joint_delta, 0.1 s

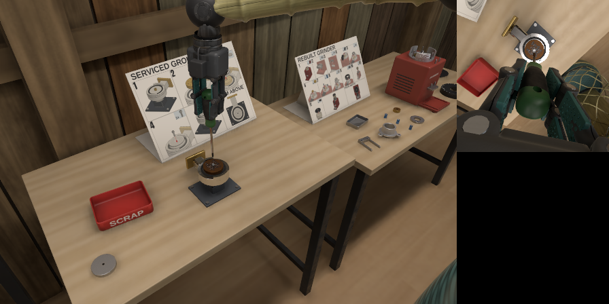R joints 117 12 69 83 -58 -79 112, 771 123 284, -3 5 -100, -77 -64 0, 30. Torso joints 655. Camera 78 317 704, 74 -26 -62, -34 -94 -2

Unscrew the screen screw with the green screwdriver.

R492499488505495517500491
